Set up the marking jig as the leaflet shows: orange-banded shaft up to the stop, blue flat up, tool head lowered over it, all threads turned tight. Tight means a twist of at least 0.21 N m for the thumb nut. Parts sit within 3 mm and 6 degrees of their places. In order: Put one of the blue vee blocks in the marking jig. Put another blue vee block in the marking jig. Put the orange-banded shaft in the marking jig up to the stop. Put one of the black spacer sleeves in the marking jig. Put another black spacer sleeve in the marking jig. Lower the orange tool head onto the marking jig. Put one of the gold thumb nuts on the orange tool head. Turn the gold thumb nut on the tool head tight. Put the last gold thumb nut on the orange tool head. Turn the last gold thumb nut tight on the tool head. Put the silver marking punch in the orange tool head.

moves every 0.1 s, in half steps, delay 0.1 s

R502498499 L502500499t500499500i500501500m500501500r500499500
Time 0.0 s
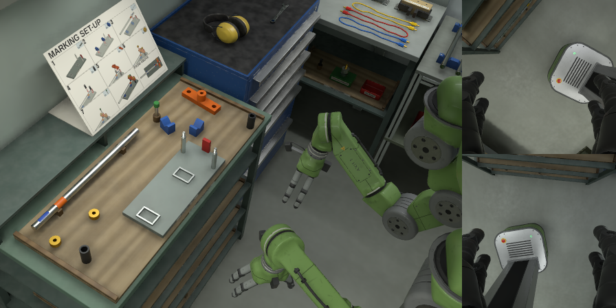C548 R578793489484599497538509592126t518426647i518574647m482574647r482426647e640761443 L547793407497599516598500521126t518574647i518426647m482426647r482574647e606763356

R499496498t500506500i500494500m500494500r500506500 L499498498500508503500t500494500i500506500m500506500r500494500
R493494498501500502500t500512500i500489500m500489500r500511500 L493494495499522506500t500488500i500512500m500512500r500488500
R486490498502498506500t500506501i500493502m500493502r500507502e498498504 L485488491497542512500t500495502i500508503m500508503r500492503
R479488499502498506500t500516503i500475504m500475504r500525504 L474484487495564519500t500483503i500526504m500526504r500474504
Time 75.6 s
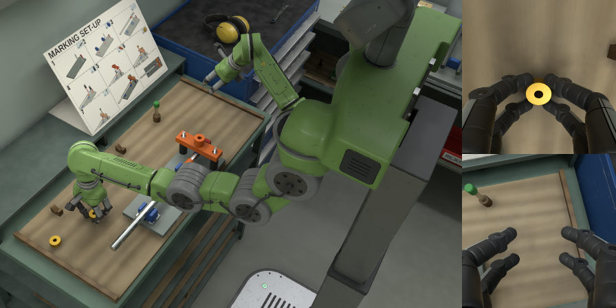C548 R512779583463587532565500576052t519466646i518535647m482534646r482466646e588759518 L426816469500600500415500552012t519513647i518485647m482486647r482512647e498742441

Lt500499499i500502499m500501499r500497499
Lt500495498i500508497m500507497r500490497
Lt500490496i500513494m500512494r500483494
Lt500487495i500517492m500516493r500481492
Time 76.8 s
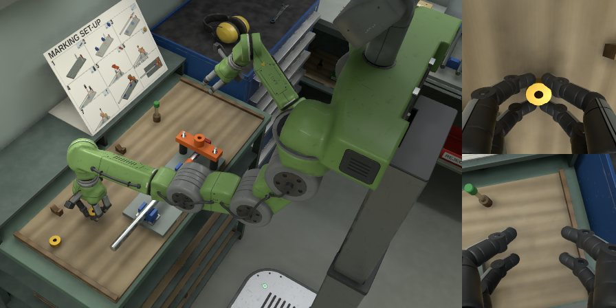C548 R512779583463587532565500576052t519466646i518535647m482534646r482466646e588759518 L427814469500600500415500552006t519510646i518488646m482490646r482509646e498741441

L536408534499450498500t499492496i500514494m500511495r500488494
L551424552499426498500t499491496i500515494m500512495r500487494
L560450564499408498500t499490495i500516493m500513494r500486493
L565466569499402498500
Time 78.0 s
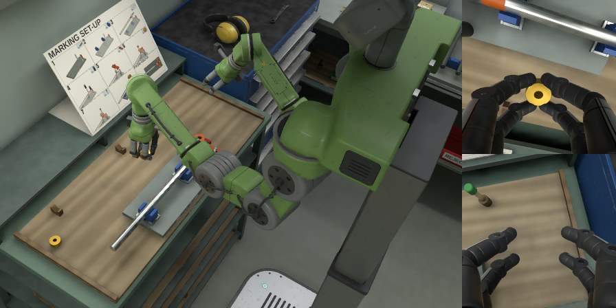C548 R512779583463587532565500576052t519466646i518535647m482534646r482466646e588759518 L463786508500600500483500402005t519509645i518488646m482490645r482508646e515743455

L563484565502402499500
L563484565502402499500e518494536
L563484565502402499500e520484535
L562488563502404499500i501516493
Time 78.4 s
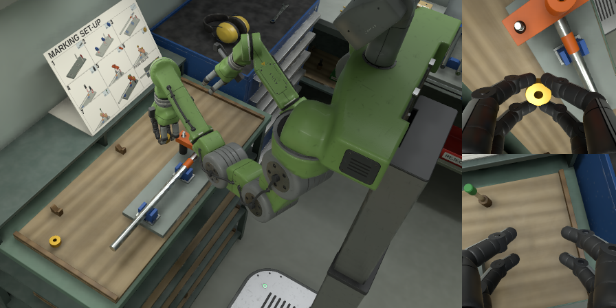C548 R512779583463587532565500576052t519466646i518535647m482534646r482466646e588759518 L476783523500600500554500416005t519509645i518488646m482490645r482508646e520744462

L559496558502410499500i501516493r501487495
L547512545500428500500
L530528529500452500500
L514520513503476501500
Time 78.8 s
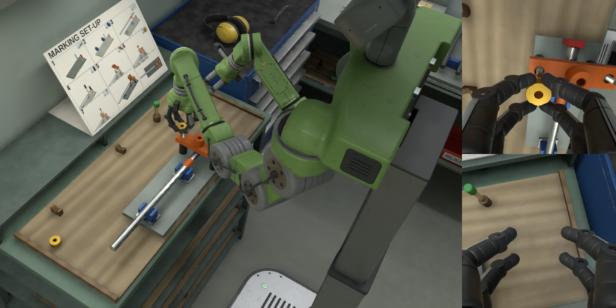C548 R512779583463587532565500576052t519466646i518535647m482534646r482466646e588758518 L488784534500600499592499461005t519509646i518489646m482490645r482508646e524744470

L505504501503492501500
hold
Li501516493m501513495r501487494
hold
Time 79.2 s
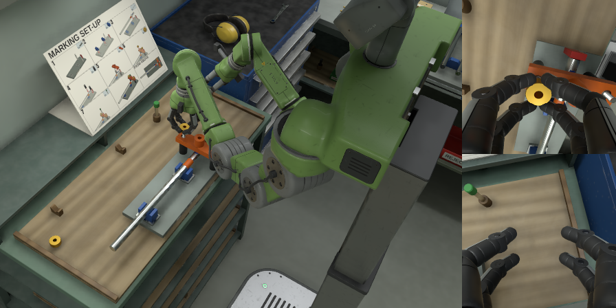C548 R512779583463587532565500576052t519466646i518535647m482534646r482466646e588758518 L489786536500600500595500468005t519509646i518489646m482490645r482508646e525746471

hold
L500498496
L499498494
Li501516493m501513494r501487494
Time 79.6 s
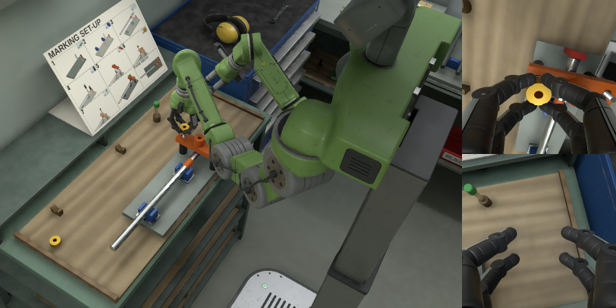C548 R512779583463587532565500576052t519466646i518535647m482534646r482466646e588758518 L489786536500600500595500468004t519509646i518489646m482490646r482508646e525746471

Li501516493m501513494r501487494
Li501516493m501513494r501487494
Li501516493m501513494r501487494
L502500499i501516493m501513494r501487494
L501504502i501516493m501513494r501487494
